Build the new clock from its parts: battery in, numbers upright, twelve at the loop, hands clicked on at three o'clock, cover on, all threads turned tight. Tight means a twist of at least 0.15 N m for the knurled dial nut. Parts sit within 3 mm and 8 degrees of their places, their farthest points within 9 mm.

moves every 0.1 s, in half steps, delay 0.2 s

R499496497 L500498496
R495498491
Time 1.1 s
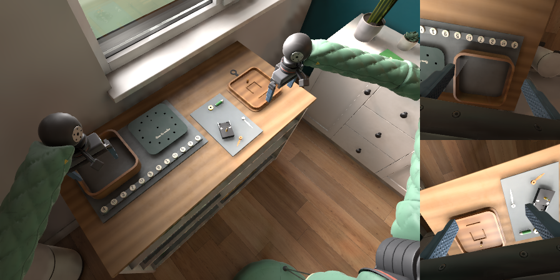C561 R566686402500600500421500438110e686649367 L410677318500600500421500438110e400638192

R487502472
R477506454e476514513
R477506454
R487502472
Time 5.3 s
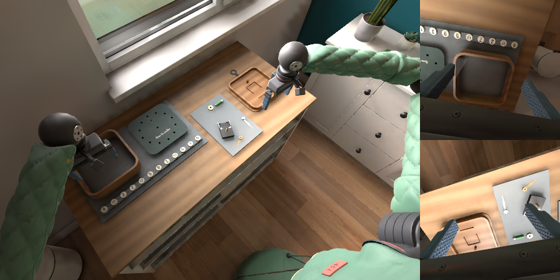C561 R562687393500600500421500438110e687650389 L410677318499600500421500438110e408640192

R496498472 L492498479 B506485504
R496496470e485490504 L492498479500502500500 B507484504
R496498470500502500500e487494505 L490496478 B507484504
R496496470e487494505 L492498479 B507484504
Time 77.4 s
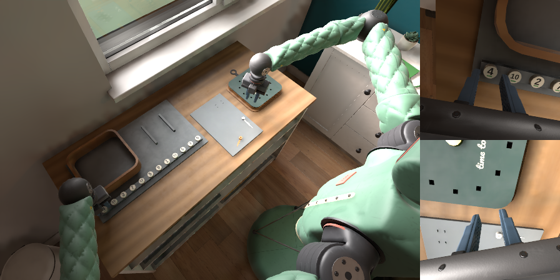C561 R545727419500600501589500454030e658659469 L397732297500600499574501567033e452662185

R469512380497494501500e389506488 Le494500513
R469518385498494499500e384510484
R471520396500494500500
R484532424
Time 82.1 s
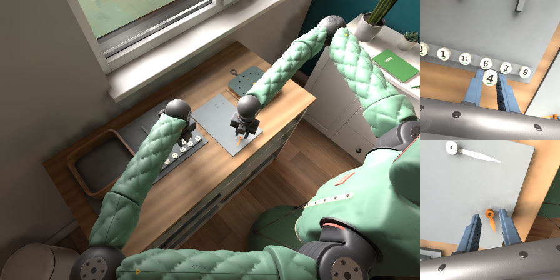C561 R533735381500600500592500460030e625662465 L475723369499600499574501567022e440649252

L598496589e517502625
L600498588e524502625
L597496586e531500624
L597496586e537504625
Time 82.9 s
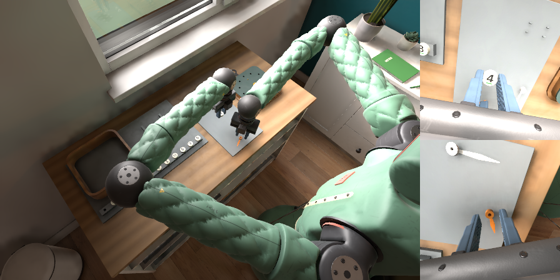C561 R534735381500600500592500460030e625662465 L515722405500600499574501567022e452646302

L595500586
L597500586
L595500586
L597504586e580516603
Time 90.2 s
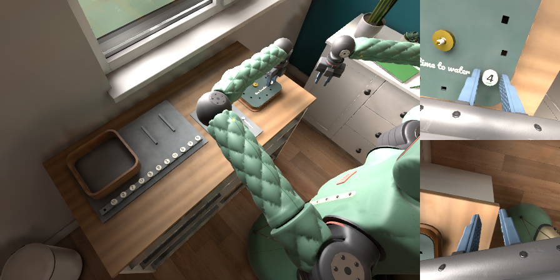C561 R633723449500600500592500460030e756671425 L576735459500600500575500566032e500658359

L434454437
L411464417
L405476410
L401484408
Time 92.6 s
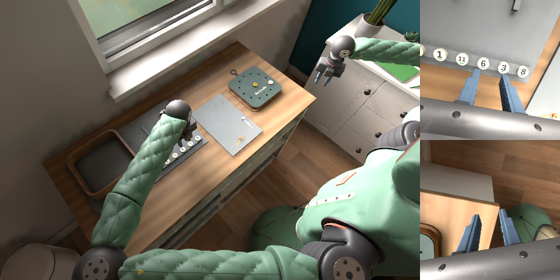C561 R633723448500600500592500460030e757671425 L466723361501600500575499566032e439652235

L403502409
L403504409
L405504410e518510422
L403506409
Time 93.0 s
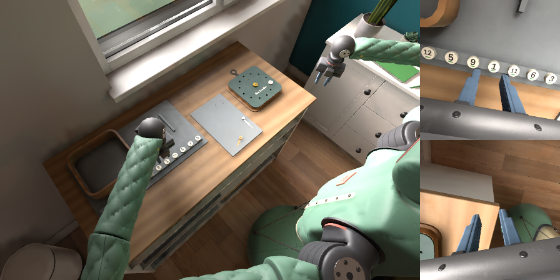C561 R633723448500600500592500460030e757671425 L446724342501600501574499567032e442655214

L403508409
L403512409
L405514410e519512449
L411520415
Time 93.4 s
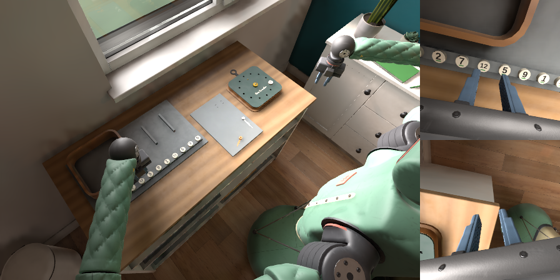C561 R633723448500600500592500460030e757671425 L425726324501600500574499567032e447658198

L419524423
L442528445
L465528466
L487516485
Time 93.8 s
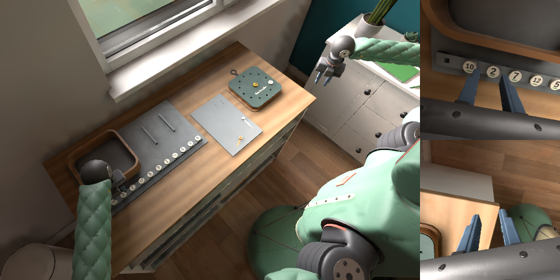C561 R633723448500600500592500460030e757672425 L407731308501600501574499567032e450661190

L496504494
hold
hold
hold
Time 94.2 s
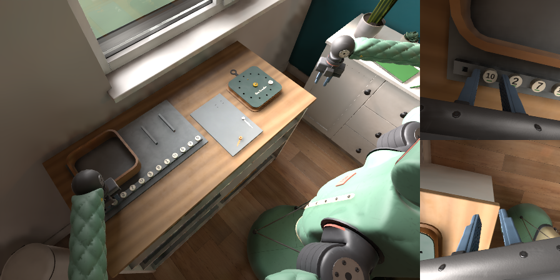C561 R632723448500600500592500460030e757672425 L404734305501600500574499567032e451662189

hold
L504498502
L505498503
hold
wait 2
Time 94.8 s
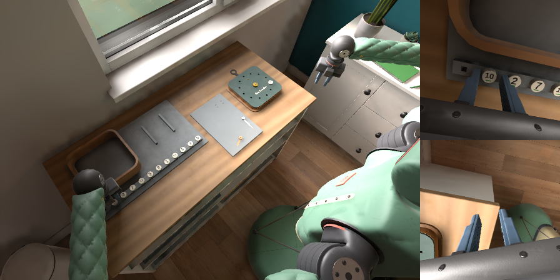C561 R632723448500600500592500460030e757672425 L405734306501600500574499567032e450662189

L500504496
L501512494
L501512494
L501506498
hold
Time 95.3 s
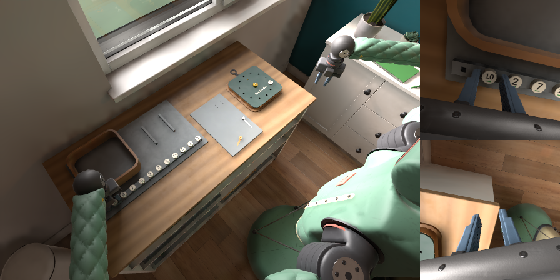C561 R632723448500600500592500460030e757672425 L405736305501600500574499567032e450663189

hold
L501498498500500500467
hold
hold
hold
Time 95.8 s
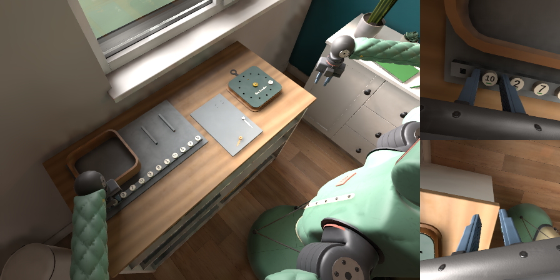C561 R632723448500600500592500460030e757672425 L404737305501600500574499567032e450663189

hold
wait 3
L503476499
L507456503
L527438528e492480518
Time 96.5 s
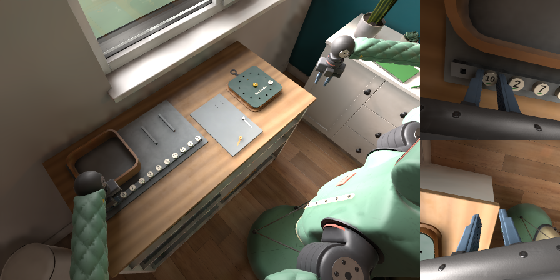C561 R632723448500600500592500460030e757672425 L405736305501600500574499567022e450663189

Re492498507 L549436556e483470541
L569444580
L580464590
L584472594
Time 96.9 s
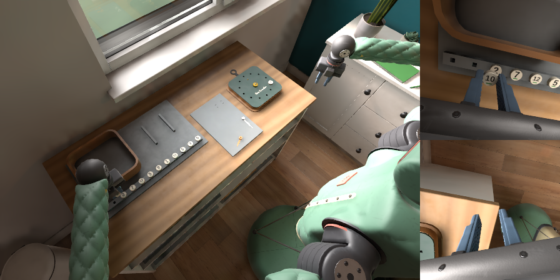C561 R633723448500600500592500460030e757672425 L413724315500600500574500567022e448658194

L585482592e473482582
L588486596e474478589
L586488595
L588490596
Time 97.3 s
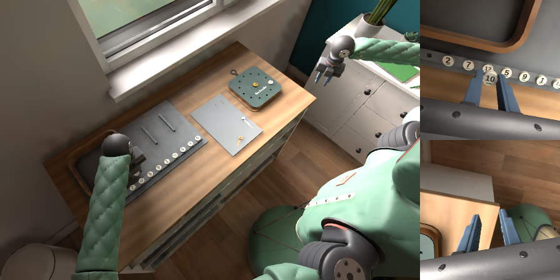C561 R632723448500600500592500460030e757671425 L431720334500600500574500567022e444654209

L584492594
L586494595e484486607
L586496595e488486613
L584496594502502501500e492488613
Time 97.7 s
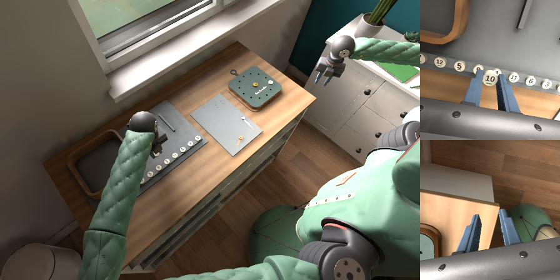C561 R633723449500600500592500460030e757672425 L449719354500600500574500567022e440651229

L586498595e497490617
L584498594
L583498593
L583500593
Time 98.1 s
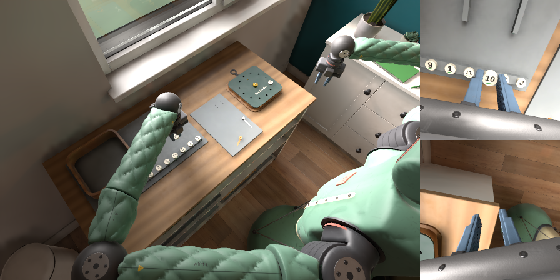C561 R633723449500600500592500460030e757672425 L467719374500600500575500566022e440648251

L584500594e517496625
L584500594e524496625
L586500595e528502625
L585504592e534506623
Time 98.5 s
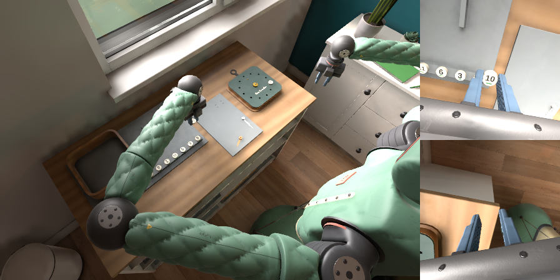C561 R633723449500600500592500460030e757671425 L484720394500600500575500566022e443647275

L583504591
L583502593
L584504594
L584506594
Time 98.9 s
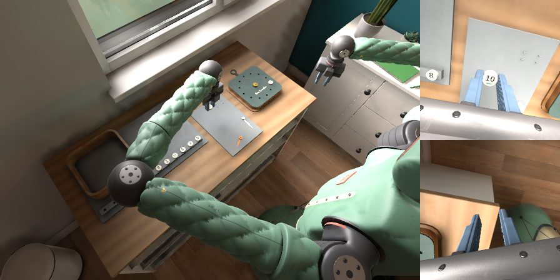C561 R633723449500600500592500460030e757671425 L502721414500600500575500566022e451647299

L586510595e566510620
L583510593e569512613
L583512591
L579520587
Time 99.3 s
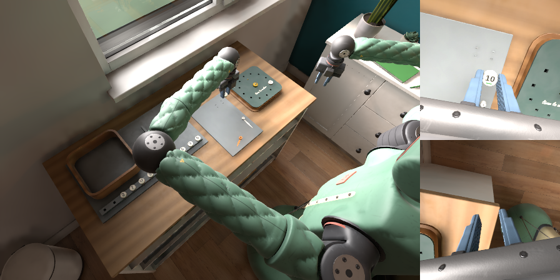C561 R633723449500600500592500460030e757672425 L520723434500600500575500566022e463648322

L571524579
L549526556
L530526531
L511516509
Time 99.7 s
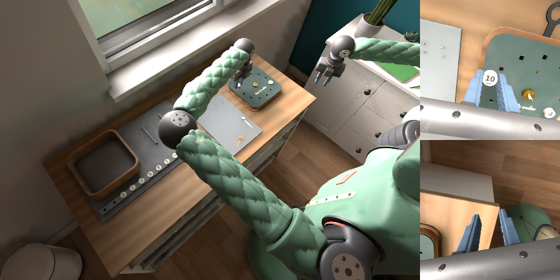C561 R633723449500600500592500460030e756672425 L534729450500600500575500566022e476653338

hold
hold
L499496497
hold
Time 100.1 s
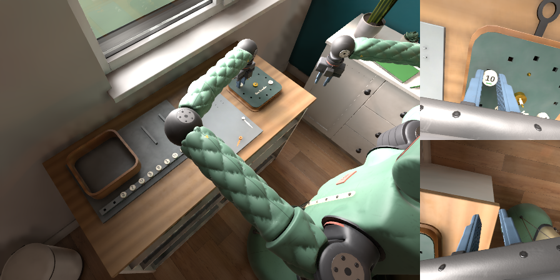C561 R633723448500600500592500460030e756672425 L536731451500600501575499566022e478655340

hold
hold
L498496495
hold
hold
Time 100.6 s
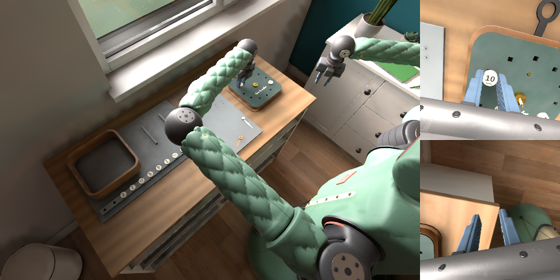C561 R633723449500600500592500460030e757672425 L536731451500600501575500566022e477655340

hold
L498500499
L498504499500502500500
L499512497
L499520497
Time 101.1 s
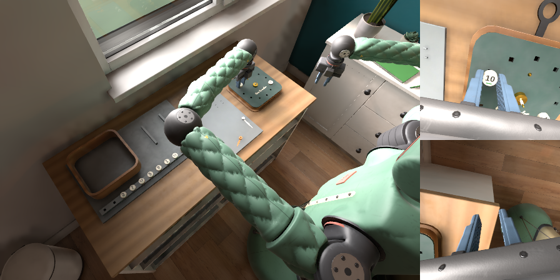C561 R633723449500600500592500460030e757672425 L535731451500600500575500566022e477655340

L499524497
L499522497
L499518497
L499512497
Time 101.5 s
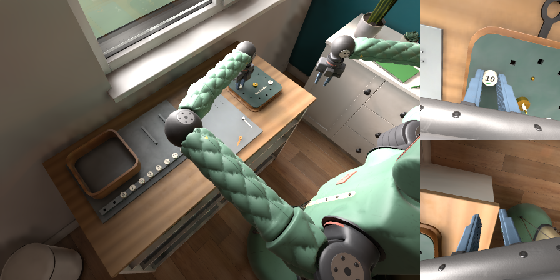C561 R633723448500600500592500460030e756672425 L535735451500600500575499566022e477657340

L499506497
L499500497
L499498497
hold
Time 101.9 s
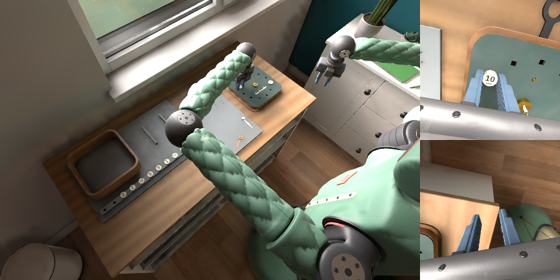C561 R633723449500600500592500460030e756672425 L535735451500600501575499566022e477657340

hold
L499498497500500500510
hold
hold
